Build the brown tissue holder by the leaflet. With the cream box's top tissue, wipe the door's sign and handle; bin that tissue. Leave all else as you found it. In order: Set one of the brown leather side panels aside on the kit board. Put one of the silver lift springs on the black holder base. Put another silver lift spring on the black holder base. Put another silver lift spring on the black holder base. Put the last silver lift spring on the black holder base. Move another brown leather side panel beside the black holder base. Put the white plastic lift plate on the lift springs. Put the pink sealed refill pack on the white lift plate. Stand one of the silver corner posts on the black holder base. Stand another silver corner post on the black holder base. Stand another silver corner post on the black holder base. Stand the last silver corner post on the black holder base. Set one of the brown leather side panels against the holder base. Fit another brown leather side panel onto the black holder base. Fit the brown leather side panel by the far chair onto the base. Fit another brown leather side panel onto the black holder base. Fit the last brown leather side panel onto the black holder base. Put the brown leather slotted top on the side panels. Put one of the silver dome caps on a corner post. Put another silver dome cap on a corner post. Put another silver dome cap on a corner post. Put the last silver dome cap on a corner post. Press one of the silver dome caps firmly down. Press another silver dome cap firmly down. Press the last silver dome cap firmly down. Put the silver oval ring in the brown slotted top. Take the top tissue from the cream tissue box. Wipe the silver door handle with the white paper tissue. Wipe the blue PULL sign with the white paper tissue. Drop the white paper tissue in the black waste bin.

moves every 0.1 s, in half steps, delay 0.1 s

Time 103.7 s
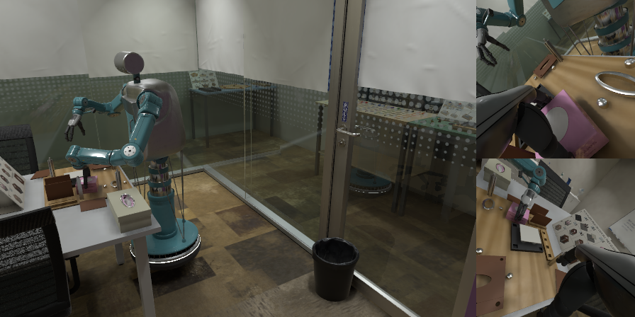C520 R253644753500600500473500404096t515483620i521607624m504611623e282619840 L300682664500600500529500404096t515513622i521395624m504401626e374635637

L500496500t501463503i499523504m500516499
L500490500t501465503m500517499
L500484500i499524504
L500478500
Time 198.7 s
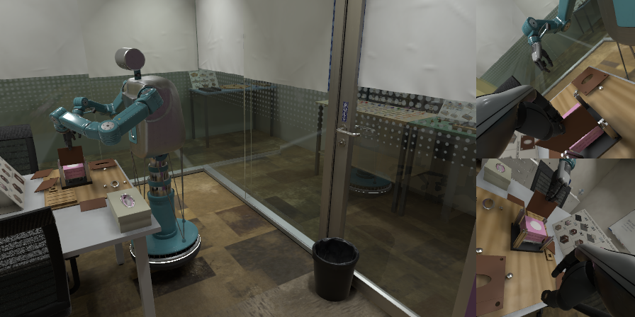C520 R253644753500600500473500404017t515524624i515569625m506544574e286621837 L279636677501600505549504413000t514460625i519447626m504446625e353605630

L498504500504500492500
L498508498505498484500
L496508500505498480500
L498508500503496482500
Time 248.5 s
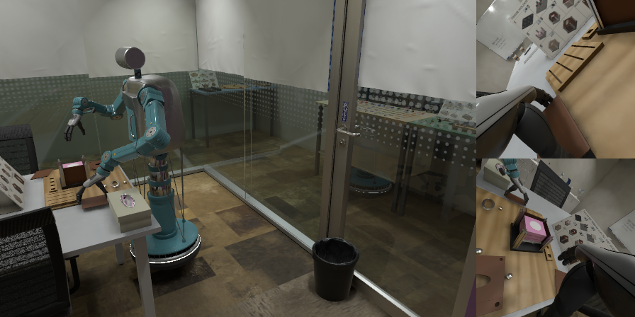C520 R252644753500600500473500404096t515480619i521613620m504613621e287623835 L323688627501600495589501546096t515516621i521389621m504388622e408609624

L498484506
hold
hold
hold
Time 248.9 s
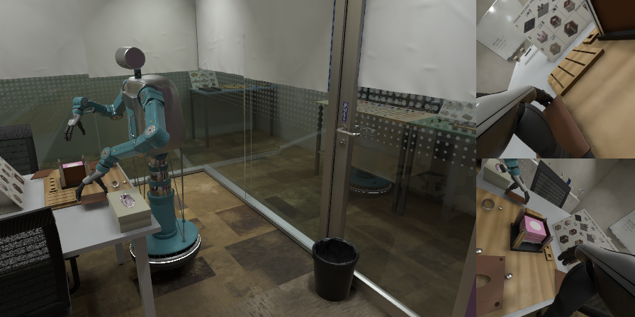C520 R252644753500600500473500404096t515480619i521613620m504613621e287623835 L322685628501600495589501546096t515516621i522388621m504388622e408608624

hold
R503480490498496500500t501502501i500498501m500498501 L496474502502500502500
R509460475494492500500t501508505i500493505m500493505e483504477 L492446508504500502500
R515452453488484499500t500511505i500490505m500489504e478510459 L476434529512502505500
R522456433482476499500t500511504i500489504m500489503 L459440550525504511500
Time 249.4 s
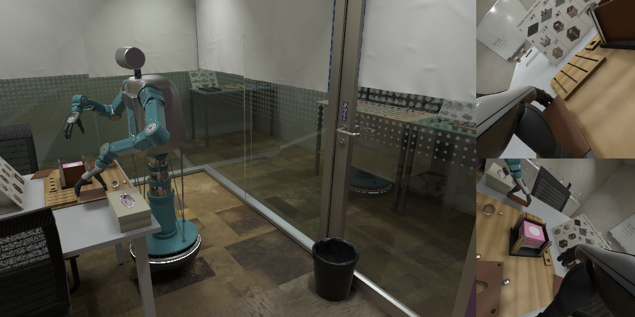C520 R254639749500600497477497403096t515484621i521610622m504610624e286623833 L321678630500600497589501546096t515516621i522389621m504388622e409606623

R526456422480472499500t500511502i500489502m500489501 L449444565531504512500
R528454418478472499500t500507501i500492501m500488500 L448446569531504514500
R528454418478472499500t500503500i500490500m500488500 L446446567531504514500
R526456420478472499500i500487500m500488500 L446448567533504514500
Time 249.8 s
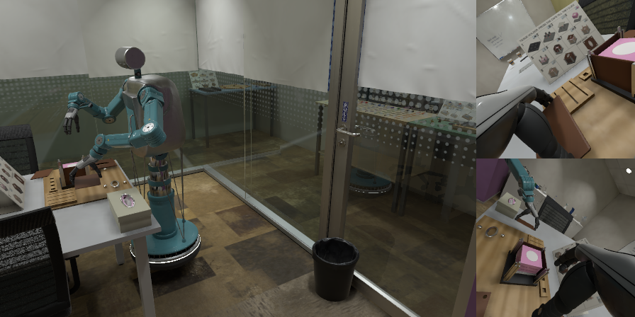C520 R259629732503598482497483402084t515497624i521596625m504594625e280626820 L310666644491598518590500543096t515516621i522389621m504388622e405605622

R526456420478472499500t500504500i500487500m500488500 L446448567533504514500
R526456418478472499500t500510500i500487500m500488500 L446448569533504514500
R526456420480472499500t500513500i500487500m500488500 L446448569533504514500t500484504i499513504m500508502e460516504
R524458427480474501500t500512500i500488500m500488500 L448450569533504514500
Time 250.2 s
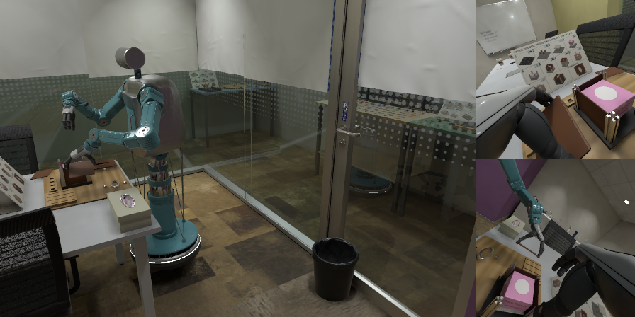C520 R266618712510594468519466408057t515505624i521578625m504577625e275626801 L296653661481588544591499540096t515516621i521389621m504389622e396610623

R521466439482480501500t500512500i500495500m500495500 L448450569533504514500
R515474453488484499500t500512500i500495500m500496500 L446450569533504514500
R509486473494490498500t500511500m500498500 L446450569531504514500
Rt500501500i500498500 L446450567531504514500
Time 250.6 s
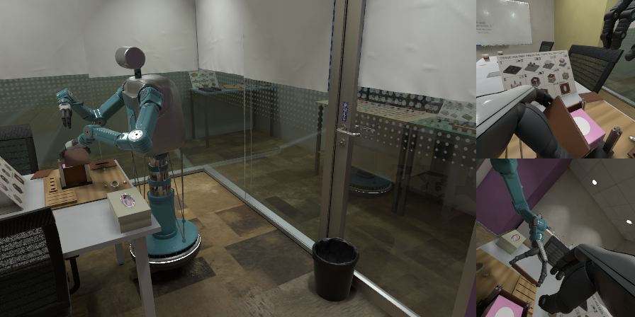C520 R269613702514591461530458414038t515518624i521571625m504571625e273624792 L286643675475575562593499538096t515517621i521389621m504389623e389614625

R500500500t500507499i500493499m500496499 L448450569531504514500
Rt500503500i500500501m500499500 L449454565531504512500
Rt500506499i500497499m500498499 L457462554527504511500
Rt501512497i500494498m500497499 L466470542519502509500
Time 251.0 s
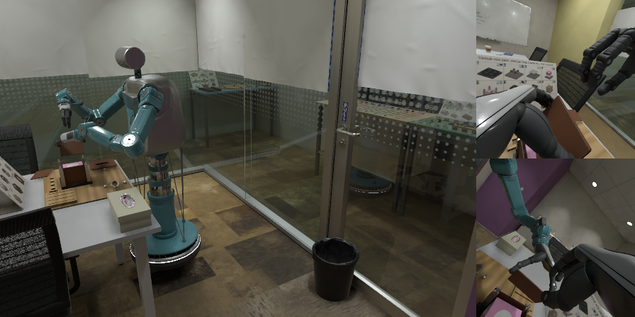C520 R269613702514591460530458415028t515524624i521567625m504568625e273624791 L274631691472555578594500534096t515517621i521390622m504389623e376622632

Rt500500501i500502500m500501500 L481482523510500505500
Rt500497501
Rm500503501
hold
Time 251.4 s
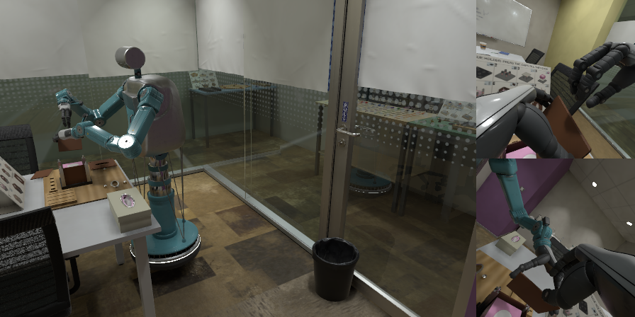C520 R269613702514591460530458415029t515525624i521569625m504569625e273624791 L272629694470551581594500534096t515517621i521390622m504389623e373623633

R500502500
R500518494498502500500 Li500511503m500506501
R501534488
R503538486
R503534486
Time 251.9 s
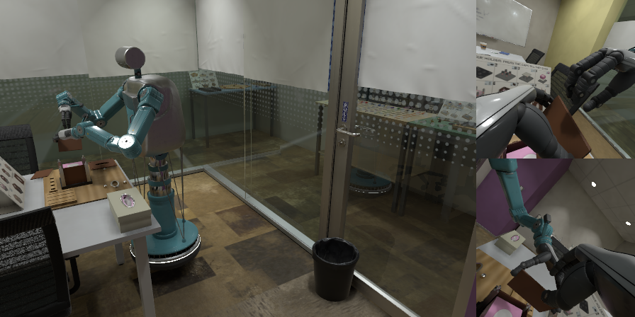C520 R269617700514590459530457415030t515524624i521569625m504569625e275627791 L272629694470551581594500534096t515517621i521390621m504389623e373623633

R503530488
R503524490
R502514494
hold
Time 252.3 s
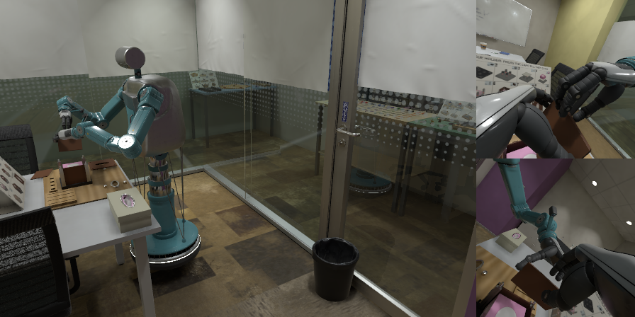C520 R270623698514590459530457415030t515524624i521569625m504569625e277629791 L272629694470551581594500534096t515517621i521390621m504389623e373623633

hold
hold
Rt500505500i500495500m500495500
hold
Rt500505500i500495500m500495500
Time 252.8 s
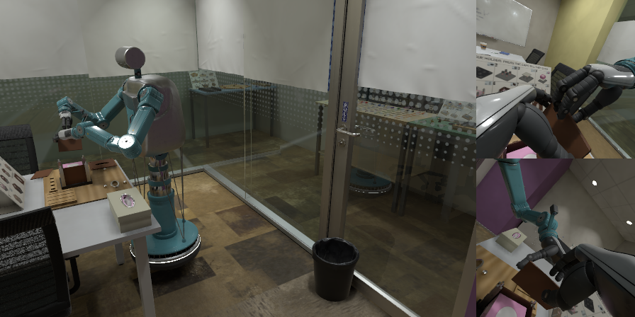C520 R270623698514590459530457415025t515526624i521567626m504567625e277629791 L272629694470551581594500534096t515517621i521390621m504389623e373623633

Rt500504500i500495500m500495500
Rt500504500i500495500m500495500
Rt500504500i500494500m500495500
Rt500504500i500494500m500495500
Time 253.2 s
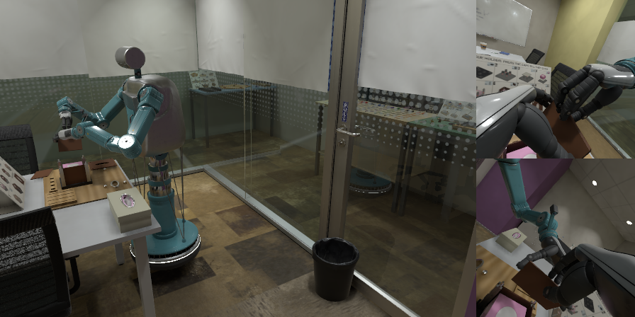C520 R270623698514590459530457415013t516532624i521560626m504560625e277629791 L272629694470551581594500534096t515517621i521390621m504389623e373623633

Rt500504500i500494500m500495500
Rt499504500i500494500m500495500
Rt499504500i500494500m500495500
Rt500504500i500499499m500495500
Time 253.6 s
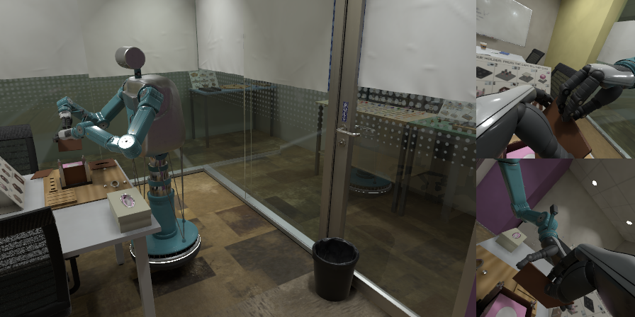C520 R270623698514590459530457415003t515536624i521554626m504555626e277629791 L272629694470551581594500534096t514517621i521390621m504389623e373623633

Rt500501500i500497499m500499500
Rt501508497i499493497m500498498
Rt502515494i499488495m501495496
Rt502519492i498485494m501493496
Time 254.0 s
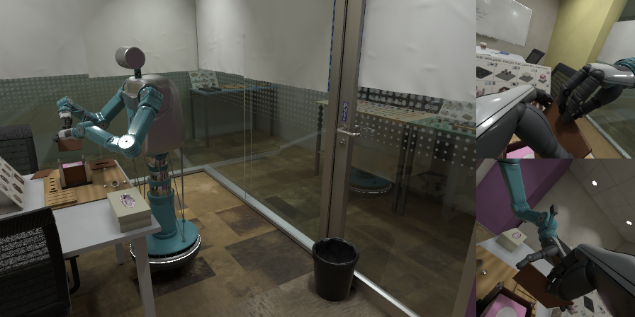C520 R270623698514590459530457415001t515538624i521553626m504554626e277629791 L272629694470551581594500534096t514517621i521390621m504389623e373623633

hold
hold
hold
Lt500492503i500505502m500503501
Lt500501500i500501500m500501500
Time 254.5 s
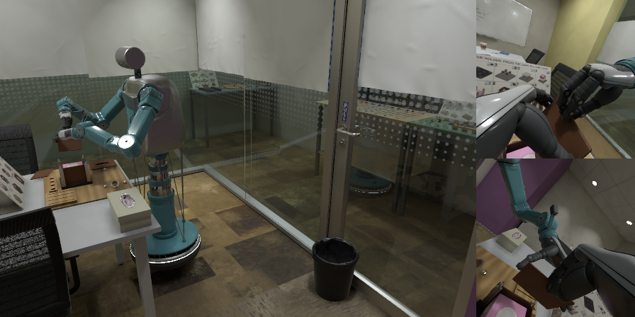C520 R270623698514590459530457415000t514538624i518552626m505553625e277629791 L271629694470551581594500534096t514517621i521390621m504389623e373623633

Lt500501499i500499499m500499499
Lt500501499i500499499m500498499
Lt500502498i500498498m500498498
R500500500 Lt500503498i500497498m500497498
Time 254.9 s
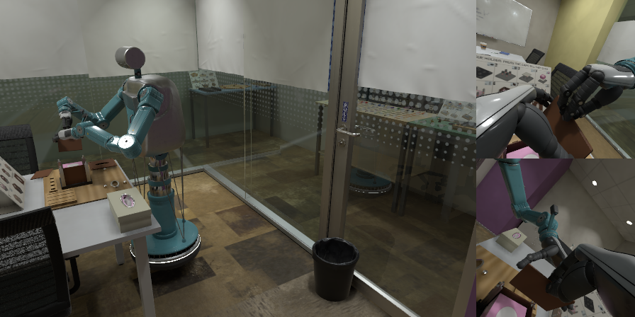C520 R270623698514590459530457415000t514538624i518552625m505553625e277629791 L272629694470551581594500534096t514518620i521387620m504387622e373623633

Lt500507496i500490494m500492495
Lt500509495i500491494m500491494
Lt499508496i500494496
Lt499505497
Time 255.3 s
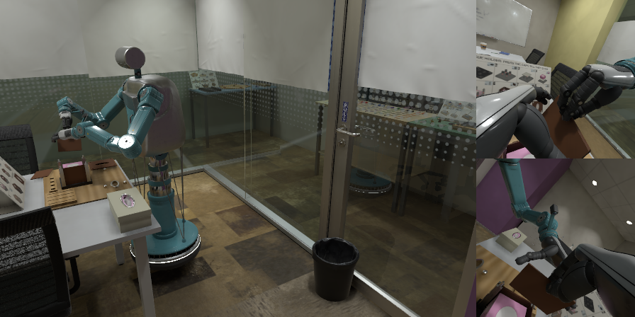C520 R270623698514590459530457415000t514538624i518552626m505553625e277629791 L272629694470551581594501534096t515526616i522379614m504379616e373623633

Lt501502498
hold
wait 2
R496492502506498504500 L509486479
R492486504514494507500 L518472457
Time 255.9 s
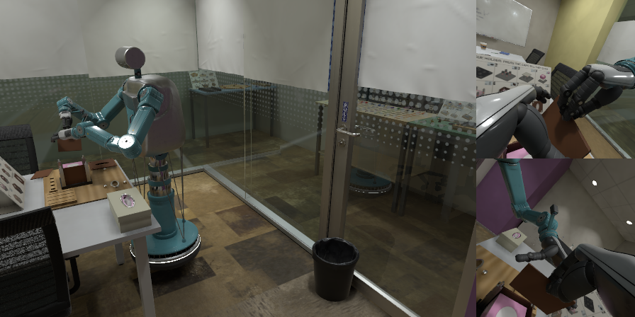C520 R270623698513591461530459414000t514538624i518552626m505553625e277628791 L272628692470551581594500534096t515529613i522378614m504377615e374622632

R486502507525488511500 L525464449492504500500
R483524511533484514500 L529468450484510499500e524444457
R481536515537482518500 L541492446470516498500
R481536513535484518500 L553518439458522498500
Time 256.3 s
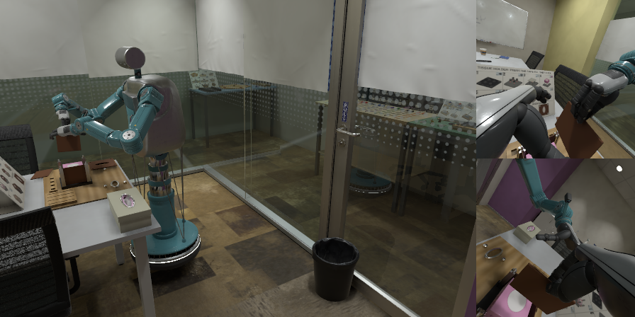C520 R267625700508597479541478411000t514538624i518552626m505553625e272622788 L278623683474558577595503530096t515529613i522378614m504377615e378615626

R485534511529488512500 L561532437452526499500
R490530507521490509500 L561534437452528497500
R494518504512494505500 L561534439452528497500
R498506502 L561534439452526499500
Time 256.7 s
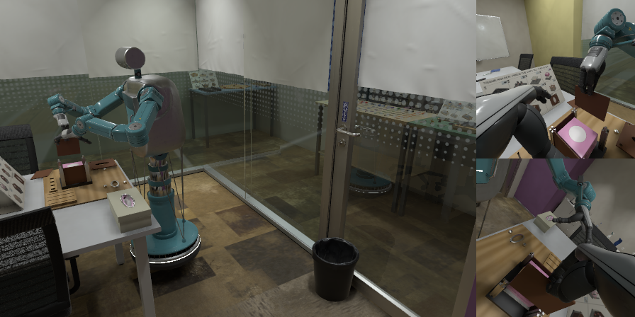C520 R263633703500600499550499413000t514538624i518552626m505553625e268616783 L292631667489584553599509507096t515529613i522378614m504377615e390603619

L561536439450526499500
L561538439450526497500
Ri502485493m500494497 L559536441452526497500
L557534445456524496500
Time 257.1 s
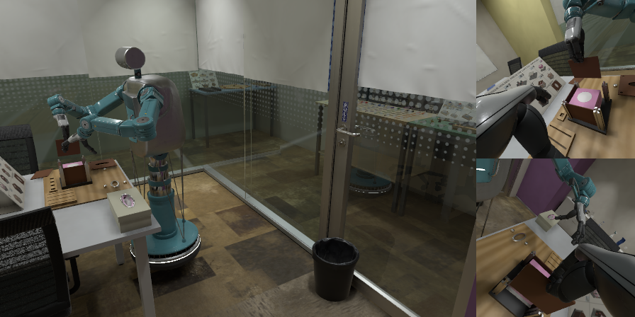C520 R263633703500600499550500413000t514538624i520552626m505553625e268616783 L306639653497598521599506485096t515529613i522378614m504377615e400596618

Ri499488495 L550528453462520496500
Ri495496499 L536522464470516498500
L519514481484510499500
Rt504518493i498489495
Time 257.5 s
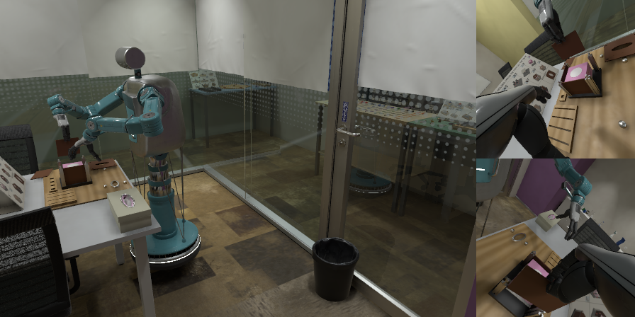C520 R264633703500600499550499413000t514539623i522553626m504554625e268616783 L314644644500600500596500473096t515529613i522378614m504377615e406592618

Ri498485494m500493497 L502500500
hold
R500500500498500500500
R500500500494500494500 L498500500
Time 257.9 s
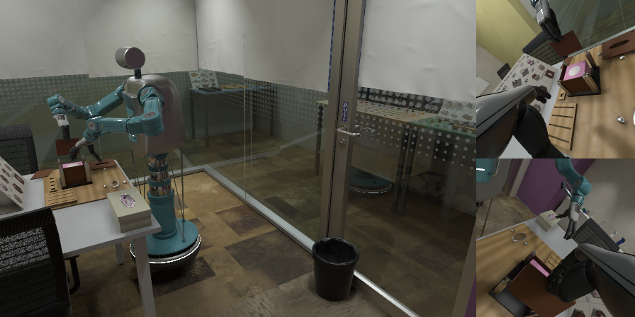C520 R264633703500600499550499413000t514539623i520553626m504553625e268616783 L314644644500600500596500472096t515529613i522378614m504377615e406592618

R498500502489502487500
R496500502485502483500
R498502502483502481500
R500506502487502485500
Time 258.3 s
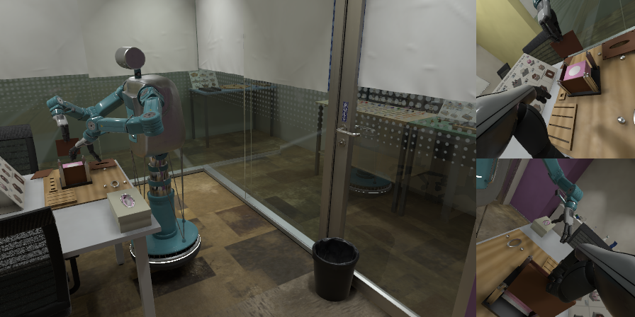C520 R264633703510599490548487414000t514539623i520552626m504553625e269618785 L314644644500600500596500473096t515529613i522378614m504377615e406592618

R500510502491502490500
R500508502496500496500t504517494i500485494
hold
hold
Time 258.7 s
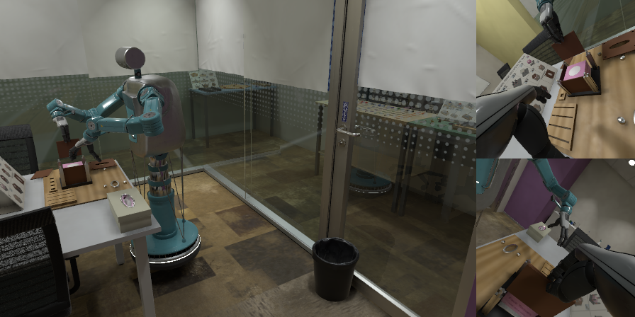C520 R264634704516598485547479414000t514538624i523551626m504553625e271621787 L314644644500600500596500473096t515529613i522378614m504377615e406592618

R500502500500502502500t504519493i497490496
R500502500500502504500
R500502500
R500504500t505519493i498488495
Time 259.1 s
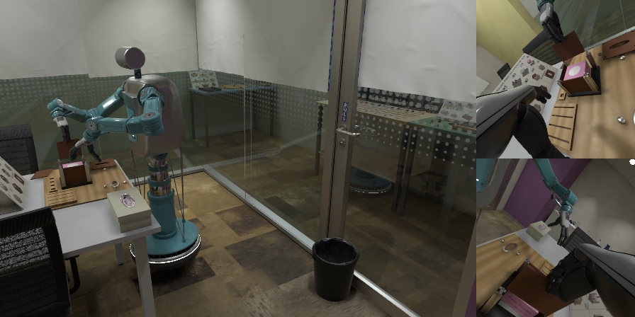C520 R264635704514598485546480414000t514538624i522552626m504553626e271622788 L314644644500600500596500473096t515529613i522378614m504377615e406592618

R500508500
R500512500
R500514500
R500516500
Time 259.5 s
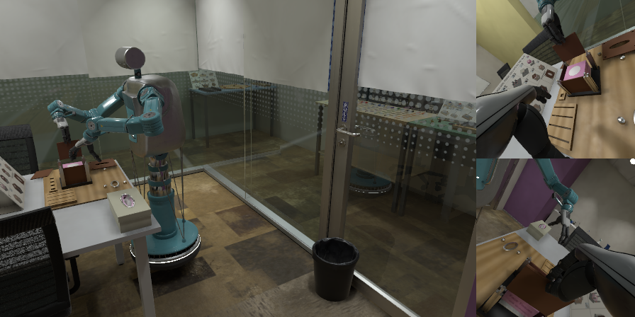C520 R264637704514598485546480414000t515538624i523551626m504553626e272622788 L314644644500600500596500473096t515529613i522378614m504377615e406592618

R500514500e508510498
R500512500
R500510500
R500512500
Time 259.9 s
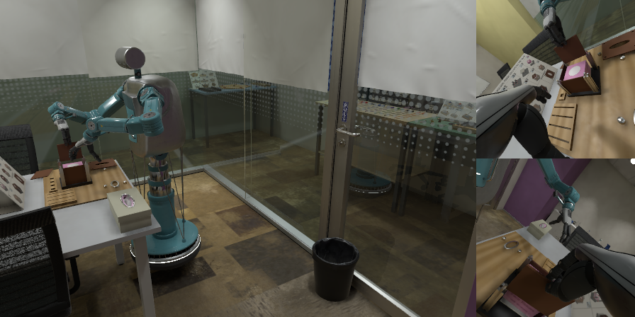C520 R264639703514598485546480414000t515538624i523551626m504553625e273624788 L314644644500600500596500473096t515529613i522378614m504377615e406592618

R500514502
hold
hold
R500512500
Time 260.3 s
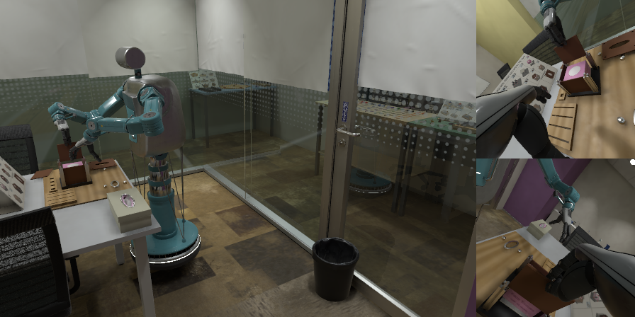C520 R264639704514598484546480414000t515539624i523552626m504553625e273624788 L314644644500600500596500473096t515529613i522378614m504377615e406592618

hold
R500508500
R500504500
R500498500502500500500
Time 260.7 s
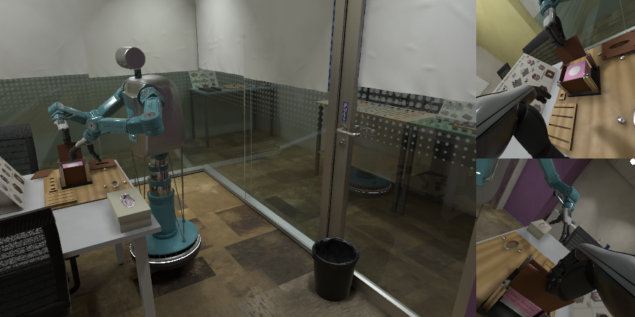C520 R264639704514598485546480414000t515538624i523552626m504553625e273624788 L314644644500600500596500473096t515529613i522378614m504377615e406592618

R500494500t505518493i496487495
R500494500
hold
Ri499485494
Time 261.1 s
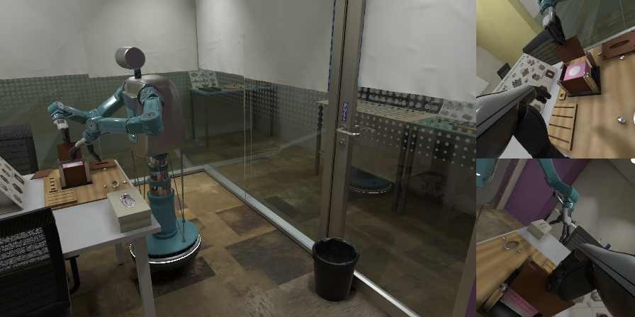C520 R264638704514598485546480414000t515538624i520552626m504552625e273623788 L314644644500600500596500473096t515529613i522378614m504377615e406592618

R500498500
hold
R500498500502498500500
R500498498506496502500
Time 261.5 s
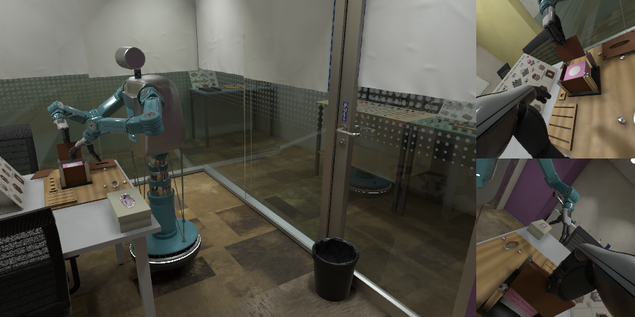C520 R264638704514598486547481414000t515538624i519552626m504552625e272623787 L314644644500600500596500473096t515529613i522378614m504377615e406592618

R500498498510494503500
R500500498510494501500
R500500500508494502500
hold
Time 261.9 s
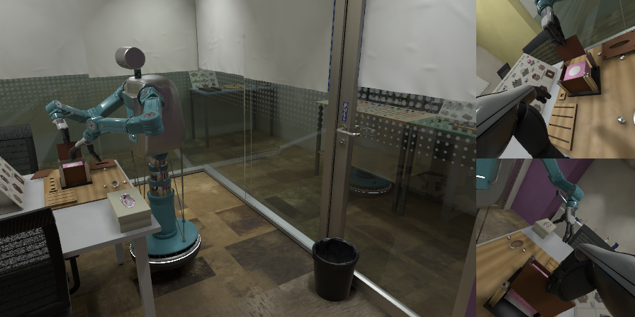C520 R264638704513599493551487415000t515538624i519552626m504552625e271620784 L314644644500600500596500473096t515529613i522378614m504377615e406592618

hold
hold
R500500498500498500500
R502502498498494498500
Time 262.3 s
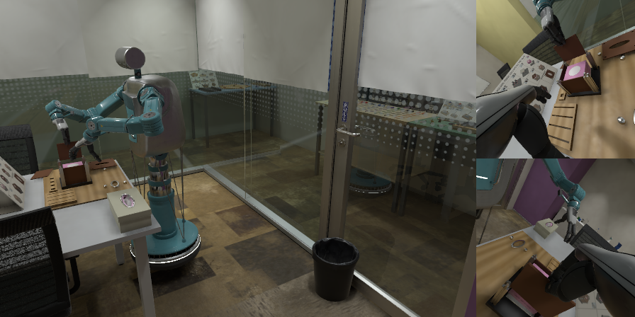C520 R264638704513599494552488415000t515538624i519552626m504552625e271620784 L314644644500600500596500473096t515529613i522378614m504377615e406592618

R502502498
hold
Rt504519493m501495498
hold
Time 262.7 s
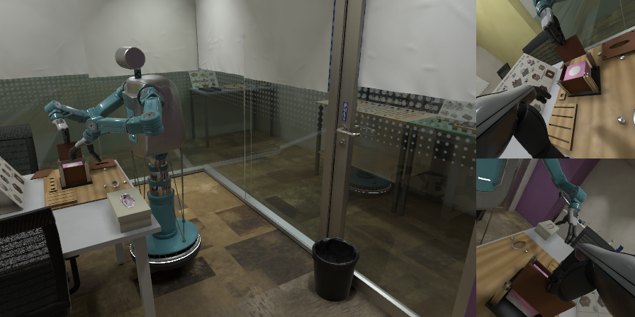C520 R264638703514599493553487417000t515538624i519552626m504552625e271620784 L314644644500600500596500473096t515529613i522378614m504377615e406592618

hold
R500502500
R500506500
R500508500
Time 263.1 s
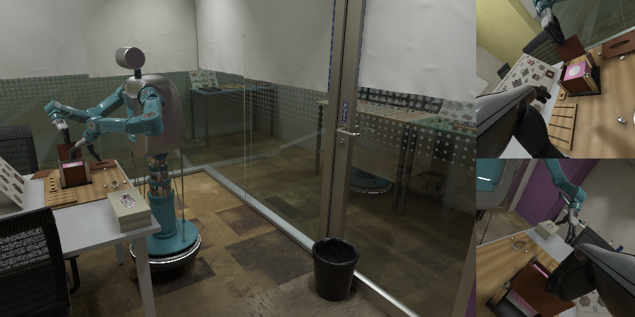C520 R264638703514599493553487416000t515538624i519552626m505552625e271620784 L314644644500600500596500473096t515529613i522378614m504377615e406592618

R500508500
hold
hold
hold
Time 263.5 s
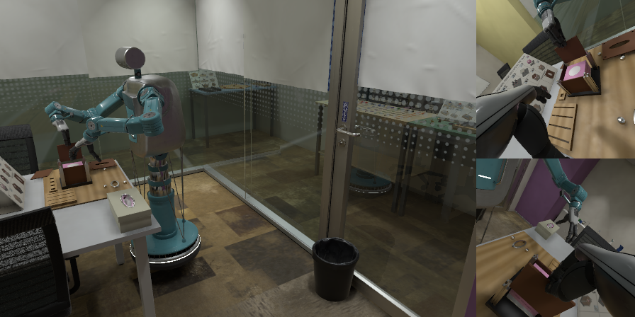C520 R264640703514599493553487416000t515538624i519552626m505552625e271621784 L314644644500600500596500473096t515529613i522378614m504377615e406592618

R500506500
R500510500
R500514500500500502500
R500512500
R500508500
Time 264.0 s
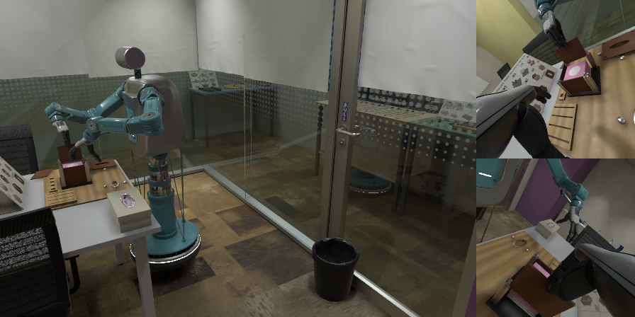C520 R264641703513599493553487416000t515538624i519552626m505552625e271621784 L314644644500600500596500473096t515529613i522378614m504377615e406592618

hold
hold
Rt503519493m500495497
R500502500
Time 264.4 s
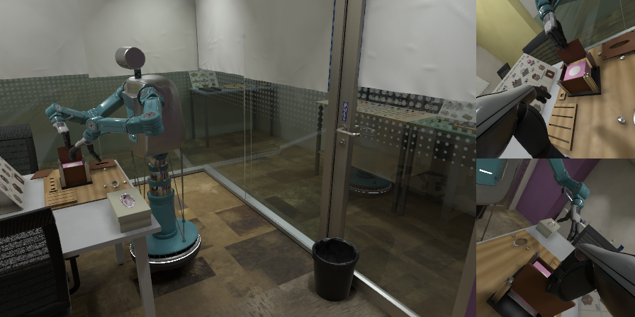C520 R264643703513599493553487416000t515538624i519552626m505552625e272622784 L314644644500600500596500473096t515529613i522378614m504377615e406592618

R500514500
R500530500
R500538500498500500500
R500538500
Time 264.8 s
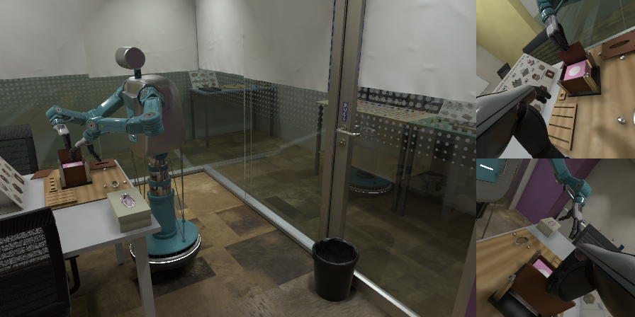C520 R264648703513599492553487417000t514538624i519552626m504552625e273623785 L314644644500600500596500473096t515529613i522378614m504377615e406592618

R500536500
R500536500
R502538500
R502538500
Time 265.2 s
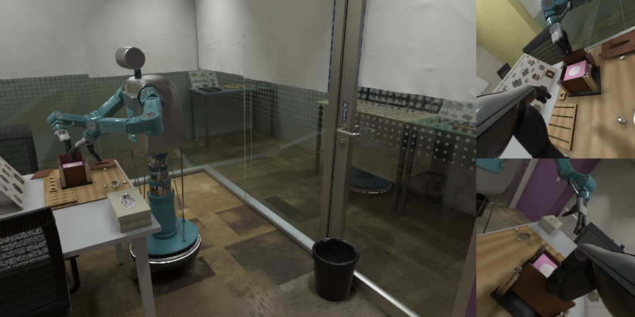C520 R264655703513599492553486417000t514538624i519552626m504552625e274625786 L314644644500600500596500473096t515529613i522378614m504377615e406592618

R500536500
R500534500
R500522500
hold
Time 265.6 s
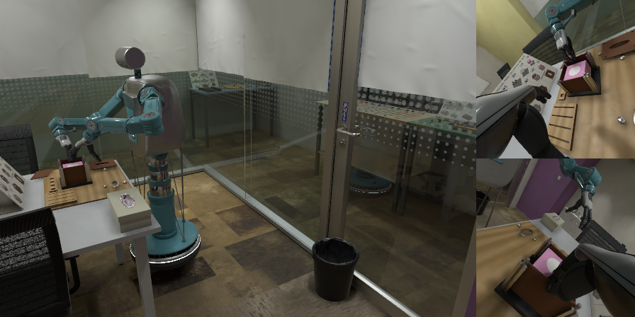C520 R264662703513599492553486417000t514538624i519552626m504552625e276628786 L314644644500600500596500473096t515529613i522378614m504377615e406592618

hold
Rt502515495i501488495m500497498
Rt501505499i501496499m500499500
Rt500499500i499500500m500501500
Rt500499500i499501500m500501500
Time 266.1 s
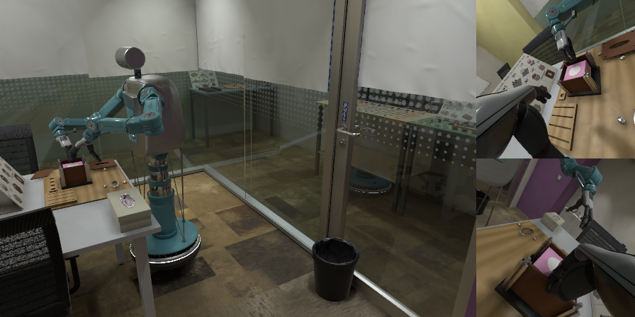C520 R264662703513599492553486417000t515538624i520552626m504553625e277628786 L314644644500600500596500473096t515529613i522378614m504377615e406592618

Rt500498500i499501500m500502500
Rt500498500i499504501m500503500
Rt500495500i499509500m500506500
Rt501493500i500514499m500507500
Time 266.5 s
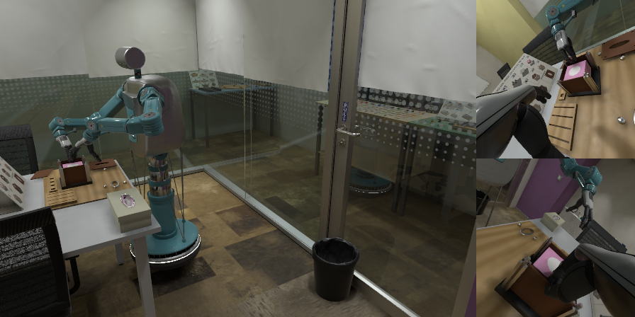C520 R264662703513599492553486417006t514534625i518554627m504555625e277628786 L314644644500600500596500473096t515529613i522378614m504377615e406592618

Rt501496500i502509499m500506500
Rt501500500i502504500
Ri502499500
hold
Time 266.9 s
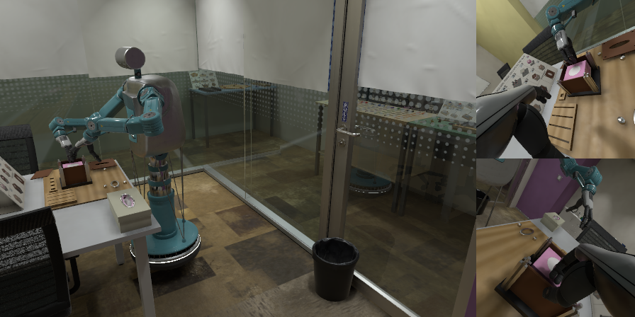C520 R264662703513599492553486417019t515529625i520564626m504562625e277628786 L314644644500600500596500473096t515529613i522378614m504377615e406592618

hold
R500478500
R500456500
R498442500
